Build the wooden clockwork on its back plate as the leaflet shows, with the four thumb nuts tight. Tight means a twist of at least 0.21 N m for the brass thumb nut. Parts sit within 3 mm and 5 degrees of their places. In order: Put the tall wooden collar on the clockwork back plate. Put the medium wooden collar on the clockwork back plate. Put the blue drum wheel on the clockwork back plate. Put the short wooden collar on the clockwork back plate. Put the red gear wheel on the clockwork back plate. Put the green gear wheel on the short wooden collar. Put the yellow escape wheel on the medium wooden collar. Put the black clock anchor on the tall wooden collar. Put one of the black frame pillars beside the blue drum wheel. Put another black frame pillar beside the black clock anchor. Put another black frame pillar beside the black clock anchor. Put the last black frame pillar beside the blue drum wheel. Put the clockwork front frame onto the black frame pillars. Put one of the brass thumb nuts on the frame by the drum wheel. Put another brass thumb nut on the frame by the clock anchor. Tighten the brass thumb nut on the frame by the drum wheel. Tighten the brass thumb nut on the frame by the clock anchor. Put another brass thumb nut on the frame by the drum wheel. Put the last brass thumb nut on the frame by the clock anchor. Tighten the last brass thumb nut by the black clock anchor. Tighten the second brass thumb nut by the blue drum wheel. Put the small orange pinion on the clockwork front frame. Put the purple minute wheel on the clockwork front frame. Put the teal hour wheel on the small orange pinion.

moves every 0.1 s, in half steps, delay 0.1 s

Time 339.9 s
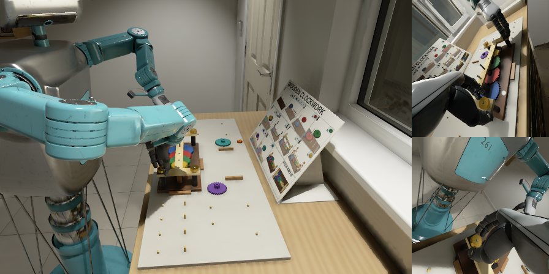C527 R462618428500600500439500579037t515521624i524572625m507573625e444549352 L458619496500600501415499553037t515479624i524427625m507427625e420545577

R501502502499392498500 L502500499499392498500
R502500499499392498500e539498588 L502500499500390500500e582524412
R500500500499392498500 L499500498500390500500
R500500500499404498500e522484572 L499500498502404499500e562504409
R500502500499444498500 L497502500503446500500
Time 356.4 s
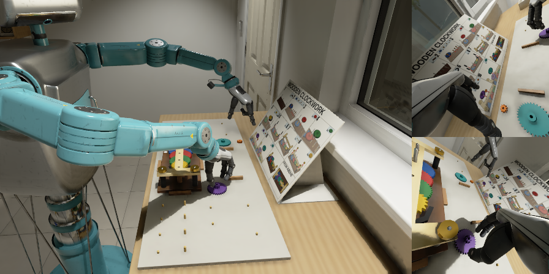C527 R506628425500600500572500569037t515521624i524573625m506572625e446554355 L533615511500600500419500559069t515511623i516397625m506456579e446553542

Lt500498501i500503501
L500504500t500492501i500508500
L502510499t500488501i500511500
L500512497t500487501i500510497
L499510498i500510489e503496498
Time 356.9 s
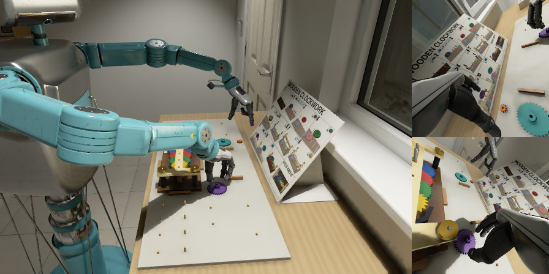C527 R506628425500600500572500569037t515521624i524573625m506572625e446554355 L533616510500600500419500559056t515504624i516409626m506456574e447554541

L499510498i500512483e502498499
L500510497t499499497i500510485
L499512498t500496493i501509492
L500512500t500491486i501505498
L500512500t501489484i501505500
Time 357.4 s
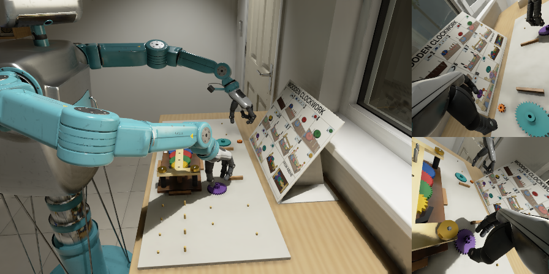C527 R506628425500600500572500569037t515521624i524573625m506572625e446554355 L533619510500600500419500559037t516493621i516426607m506456574e447555541

L500510497t500490488
L500510497t501490494
L499512498t499500500i500503499
L499512498t500495499i501508498m500500498
L500510500501500502500t501498499i499500500m500500501
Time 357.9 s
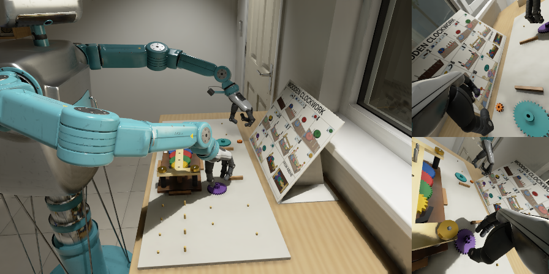C527 R506628425500600500572500569037t515521624i524573625m506572625e446554355 L533622510500600500419500559021t516480607i517430607m506456574e447556540

L500510500t501496499i499497501m500500501
L499510498i499496501
L499512498
L499512498
L502512499
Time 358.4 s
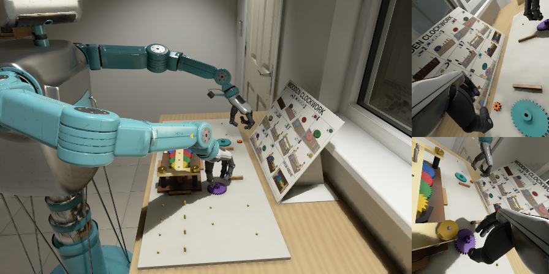C527 R506628425500600500572500569037t515521624i524573625m506572625e446554355 L533625509499600500419499559018t517476607i517430608m506456574e447559539

L502510499
L499510498
L499512498
L500512500
L500512497
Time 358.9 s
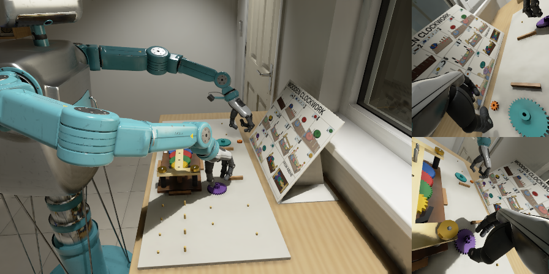C527 R506628425500600500572500569037t515521624i524573625m506572625e446554355 L533628509499600500419499559018t517476607i517430608m506456574e447560538

L500510497
L500510500
L500510500
L499512498
L499512498
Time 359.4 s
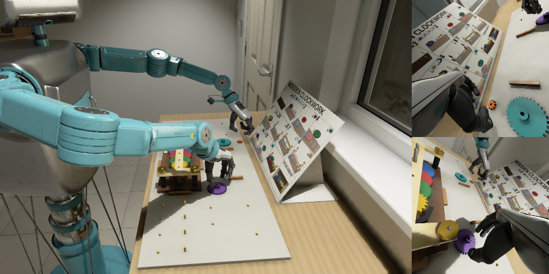C527 R506628425500600500572500569037t515521624i524573625m506572625e446554355 L533631509499600500419499559018t517476607i517430608m506456574e447563536

L500510500
L502510499
L500512497
L499512498
L500510500
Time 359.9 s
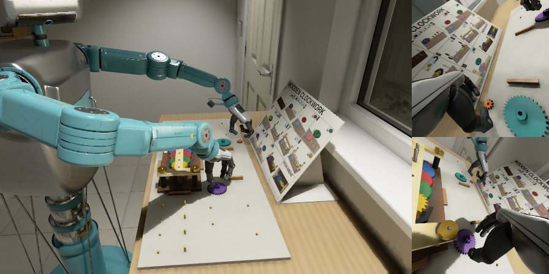C527 R506628425500600500572500569037t515521624i524573625m506572625e446554355 L532634508499600500419499559018t517476607i517430608m506456574e447565535

L500510500
L499512498
L500512500
L500512500
L499512498
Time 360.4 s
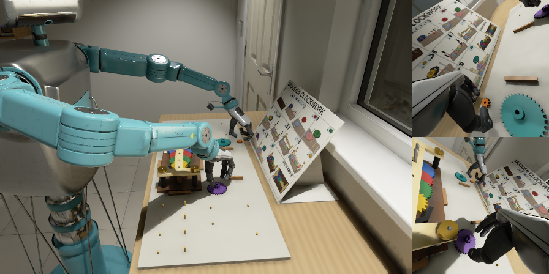C527 R506628425500600500572500569037t515521624i524573625m506572625e446554355 L532637508500600500419499559018t517476607i517430608m506456574e447568533

L502510499
L502510499
L500512500
L500512500
L500510500
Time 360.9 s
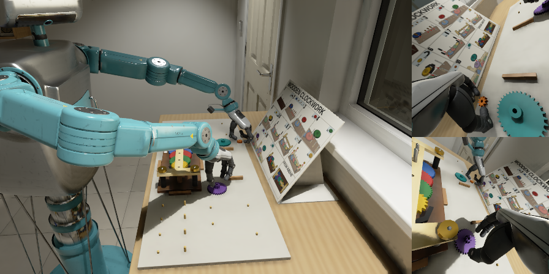C527 R506628425500600500572500569037t515521624i524573625m506572625e446554355 L532640508499600500419499559018t517476607i517430608m506456574e447570531

L500506500
hold
L500500500i500499501
hold
hold
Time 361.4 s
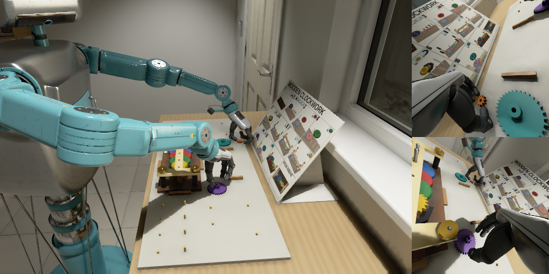C527 R506628425500600500572500569037t515521624i524573625m506572625e446554355 L533641508500600500419499559018t517476607i517430607m506456574e447571530

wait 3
Lt501495500i500504501
hold
Li501505500
L498502501t500498500i501505500
Li501505500
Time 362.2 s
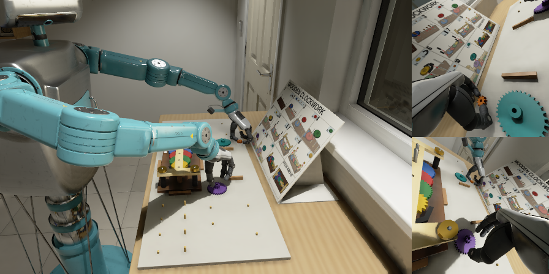C527 R506628425500600500572500569037t515521624i524573625m506572625e446554355 L533641508500600500419499559011t518472607i518435608m506456574e447571530

Lt500498500i500505500
Lt500497500i500505500
Lt500496500i500505500
Lt500500499i500501499
Lt500498498i500502498m500500498
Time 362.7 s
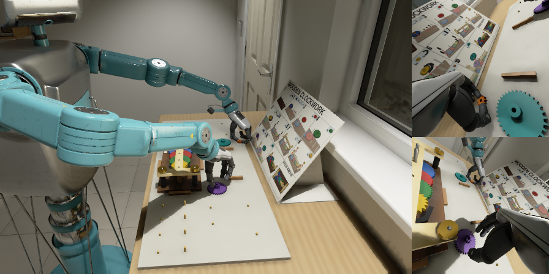C527 R506628425500600500572500569037t515521624i524573625m506572625e446554355 L533640508500600500419499559006t517469607i518440608m506456574e447570530

Lt501496497i501504497m500500497
Lm500500497
Lt500495498i501506498m500500497
Lm500500497
Lm500500497
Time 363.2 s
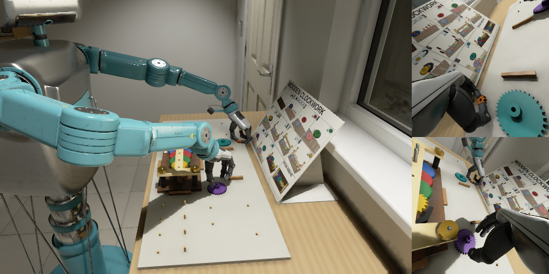C527 R506628425500600500572500569037t515521624i524573625m506572625e446554355 L532641508500600500419499559005t518468606i518440608m506456570e447570530

Lm500500497
hold
Lm500500497
hold
Lt500496498m500500497
L500498500
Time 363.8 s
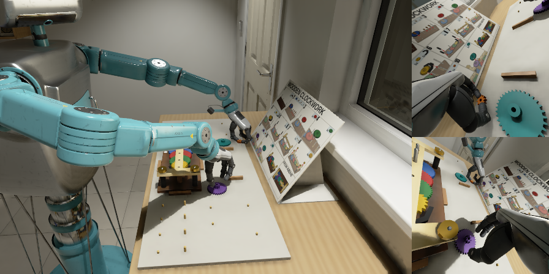C527 R506628425500600500572500569037t515521624i524573625m506572625e446554355 L532641508500600500419499559005t518468606i518440608m506456565e447570530

L500492500
L500480500m500499499
L499468498500498500500
L493458493500494500500
L477450482500488500500
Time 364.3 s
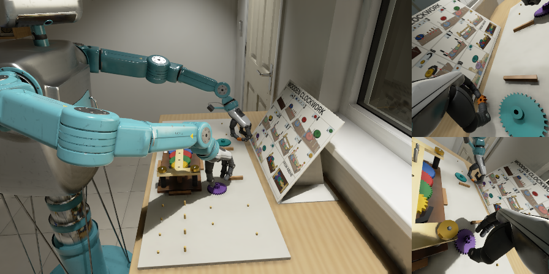C527 R506628425500600500572500569037t515521624i524573625m506572625e446554355 L532635508500600500419499558005t518468606i518440608m506455563e447564537

L461448474500482500500
L444452464500478500500e491386529
L433460455498476501500e493370493
Re500502500 L431468456498478501500e493378466
L432476460500480503500e489404461
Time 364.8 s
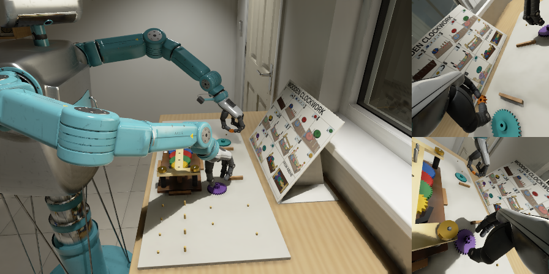C527 R506628425500600500572500569037t515521624i524573625m506572625e446554355 L519623499501600501410501543005t518468606i518440608m506455563e445534540

L433480462499480506500e485442489
L426480455500478503500e484482526
L419478445500476500500e488506538
L416478442499476498500e495520531
L415482440500476500500e503518510
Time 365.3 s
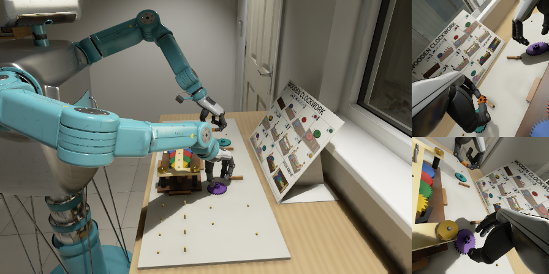C527 R506628425500600500572500569037t515521624i524573625m506572625e446554355 L499617487500600500403500524005t518468606i518440608m506455563e442529544

L414486441500474500500
L415490443501472502500
L429496452501472502500
L447502464501476502500e514494451
L464506477498484501500
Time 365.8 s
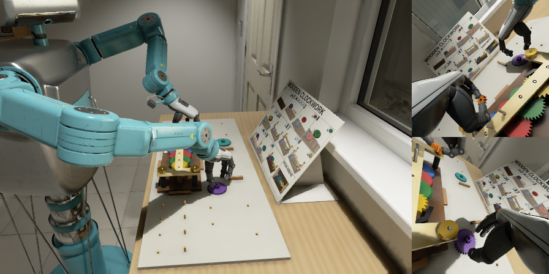C527 R506628425500600500572500569037t515521624i524573625m506572625e446554355 L478614472500600500400500500005t518468606i518440608m506455563e445529535

L478508486498490501500
L490506493
hold
hold
hold
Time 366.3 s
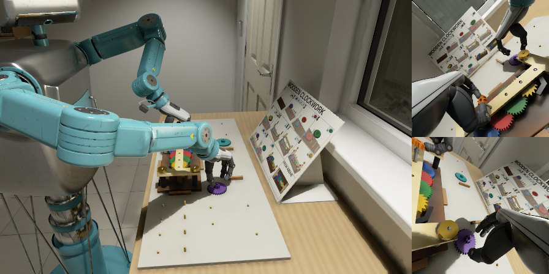C527 R506628425500600500572500569037t515521624i524573625m506572625e446554355 L473615470500600500400500493005t518468606i518440608m506455563e446530532

hold
R498502501t501504500i500495500m500495500 L498502501
R498506504 L497502502
R499508506t500504500 L496506501
R499508506t500503500 L497508500
R497508507t501510498i499495499m500495498 L500508500
R496508505t500499500i500499500m500499500 L500508500
